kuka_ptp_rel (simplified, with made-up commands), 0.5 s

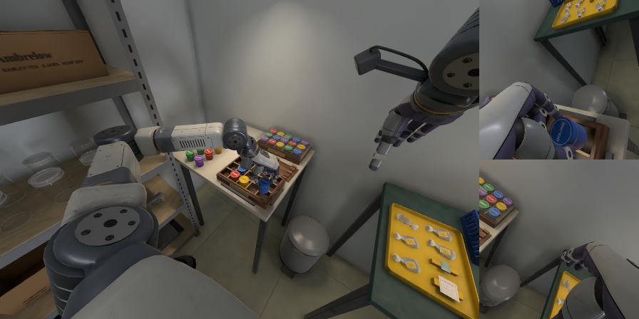R joints 117 21 -85 100 -99 93 -101, 520 -1 335, 0 0 -100, 100 0 0, 96, tips 15 -12 123, 21 106 124, 4 106 125, -13 107 122, -28 104 102. L joints 66 72 -66 123 81 -58 6, 472 232 110, -1 1 -100, -72 69 1, 23, tips 15 -20 124, 15 -71 125, 6 -45 62, -10 -42 56, -22 -42 51. Torso joints 643. Base. Camera 116 54 544, 58 49 -65, 64 -77 0

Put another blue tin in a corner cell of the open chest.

R: PTP_REL {A1 -0.04, A2 0.04, A3 -0.01, A4 -0.05, A5 -0.02, A6 -0.04, A7 -0.08}
L: PTP_REL {A1 -0.98, A2 -0.54, A3 -0.55, A4 -0.45, A5 -1.27, A6 0.94, A7 0.11}
L: GRIP(8.1)
